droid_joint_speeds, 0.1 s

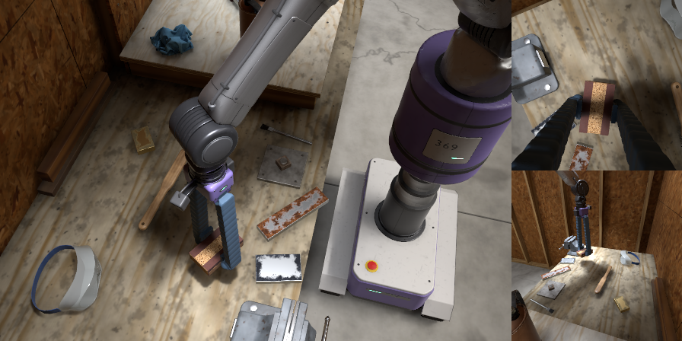R joints 42 43 92 -1 44 -12, 595 -514 112, 0 -1 -100, -49 -87 1, 60. Torso joints 211. Camera 1052 -299 1139, -55 -15 -83, -25 97 0

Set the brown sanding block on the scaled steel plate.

[-0.10, -0.16, 0.30, 0.00, -0.16, 0.82, 0.75, 0.000]
